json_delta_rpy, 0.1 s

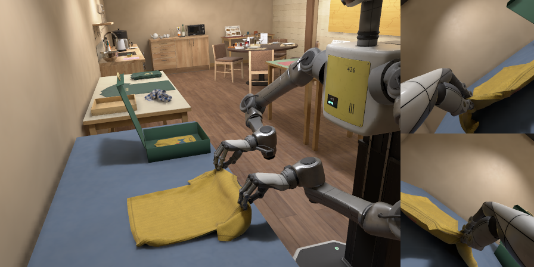R 548 -137 77, 64 3 -76, 76 5 64, 0, tips 17 43 134, 26 53 136, 7 52 136, -11 51 131. L 546 128 79, 64 -3 -77, -77 4 -64, 0, tips 17 -43 135, 27 -55 136, 7 -51 135, -11 -51 132. Base. Camera 833 927 649, -19 -91 -36, -97 22 -7

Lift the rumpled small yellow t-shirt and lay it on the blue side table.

{"right": {"position": {"x": -0.5, "y": 0.7, "z": -0.2}}, "left": {"position": {"x": -0.7, "y": 0.0, "z": -0.1}}}
